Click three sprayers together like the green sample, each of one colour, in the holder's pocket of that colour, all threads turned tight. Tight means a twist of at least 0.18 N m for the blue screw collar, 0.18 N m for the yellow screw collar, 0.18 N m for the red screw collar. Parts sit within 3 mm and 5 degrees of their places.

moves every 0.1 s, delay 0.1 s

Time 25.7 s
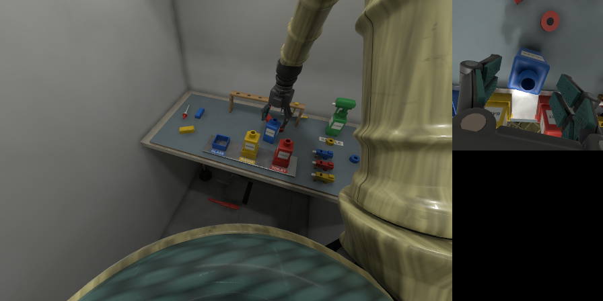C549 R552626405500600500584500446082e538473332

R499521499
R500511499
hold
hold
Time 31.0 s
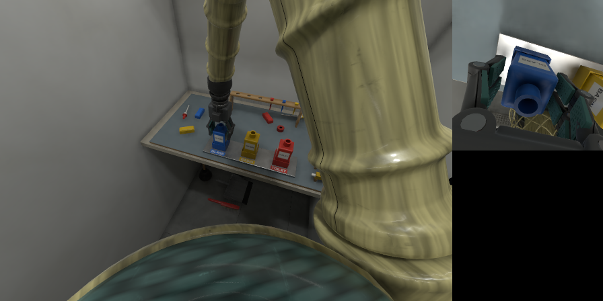C549 R492632393499600500594501465072e505477324

hold
hold
R500487500
R500473500
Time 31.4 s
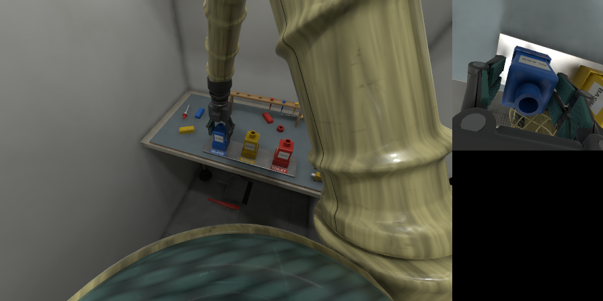C549 R492631393499600500594500465072e505477324

R500462499
R498459501500499500484
R491467508500498500500
R483481516500497499500
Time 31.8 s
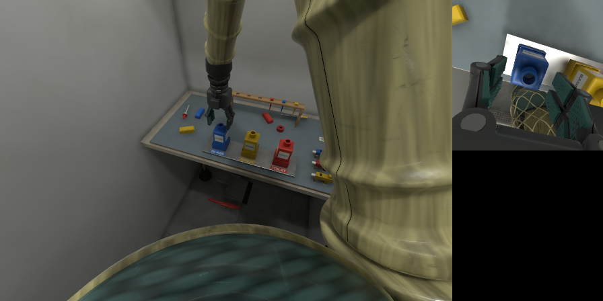C548 R491615394499600500594501466061e506469316

R471497528500495499500e491513514
R460507538500494500500e496523531
R454512544500493500500
R453513544500492501500e486534535
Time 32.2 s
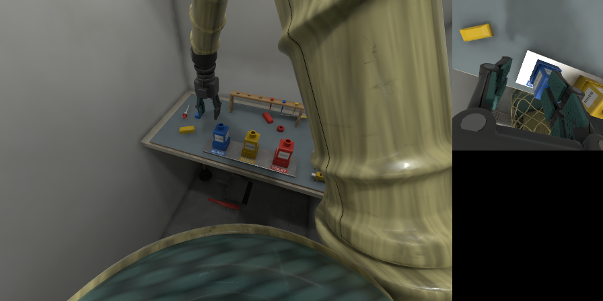C548 R477614407500600500596500473056e504474320

R450512544500491501500e494537539
R451512544501492501500e493539537
R451513546501492501500e484545533
R452515543501492501500e480548530
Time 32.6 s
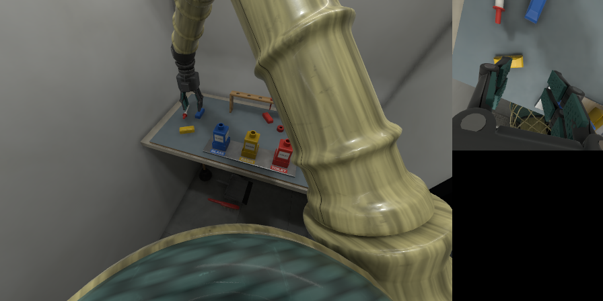C549 R456619427500600499599500485056e499490336

R458524536501493500500e488550532
R468532528501495501500e496548531
R482534518501497501500e497537521
R493528508
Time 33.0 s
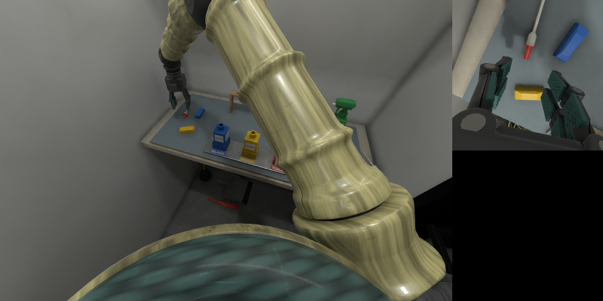C549 R440630441500600499600500495056e493512350

R497515501
hold
R501500500
hold
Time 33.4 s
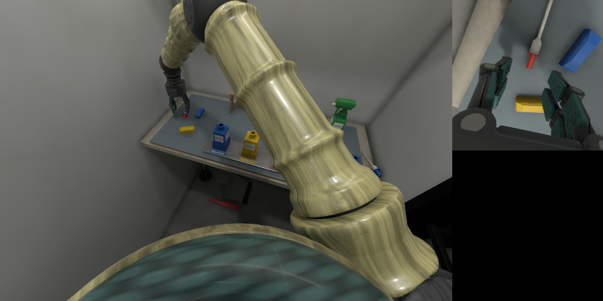C548 R439635443500600500600500495056e492518353

hold
hold
R501499499
hold
hold
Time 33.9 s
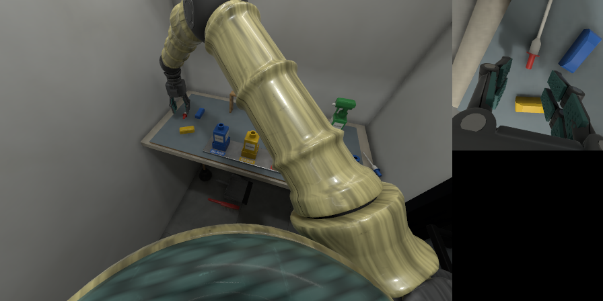C548 R440636443500600500600500495056e492518353

R500500500
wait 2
R501510499500501500484
R500520499
R500528499500501500500
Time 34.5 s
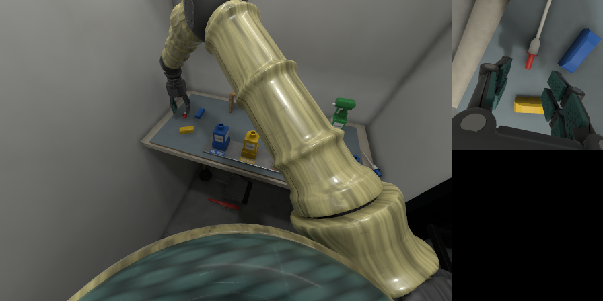C548 R440637443500600500600500494056e492519353

R499529499
R499523499
R499514499
hold
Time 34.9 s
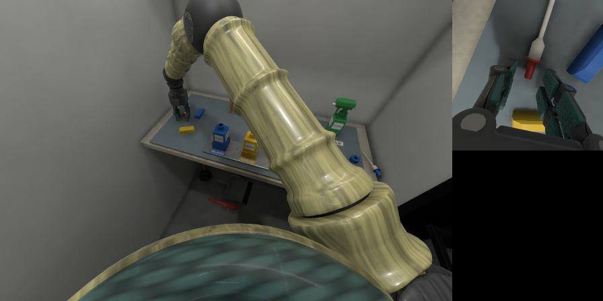C549 R440648442500600500600500493040e491525356

R500501499
hold
R500500500500500501460
hold
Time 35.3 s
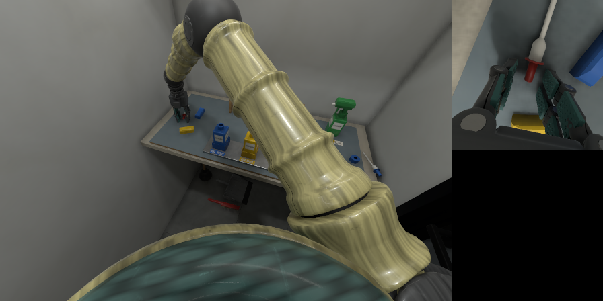C548 R440650442500600500600500494040e490526356

hold
hold
hold
hold
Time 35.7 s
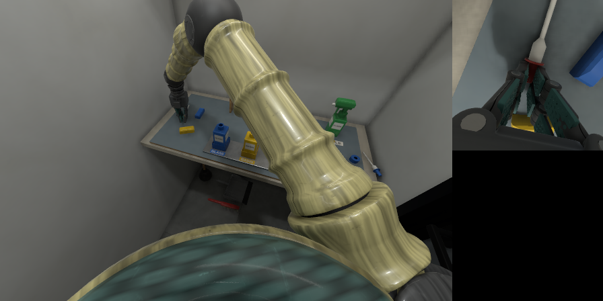C548 R440650442499600500600501493010e491526356

hold
R501500500
hold
R499500500
R500500500
hold
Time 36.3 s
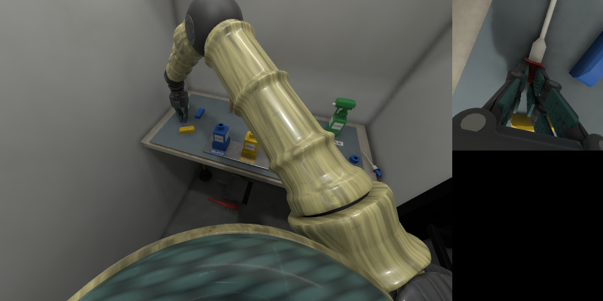C548 R440650442499600500600501493010e491526356

R501498500
R501487499
R503475498499500499500
R513468491496498496500
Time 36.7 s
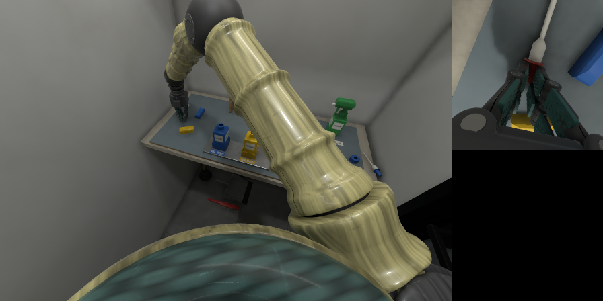C549 R440648442499600500600501494010e491524355

R525468483492495494500
R539470476488493491500
R549471471485491489500
R552472469484490489500
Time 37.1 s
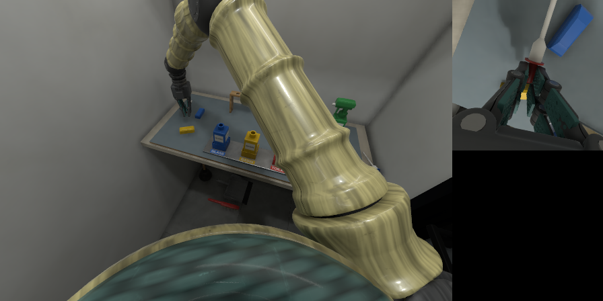C548 R450635435508599490600492500010e496514352

R552472469483491489500
R553472468482491489500
R552472468482491490500
R554471468481492491500
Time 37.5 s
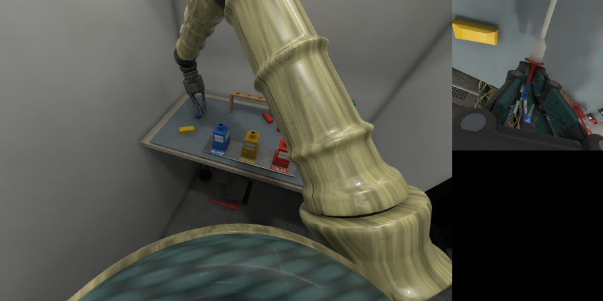C548 R473623422525592470596480518010e503504350

R554471468481492491500
R553471468480492491500e521486497
R552471469480492491500
R552471469480493492500
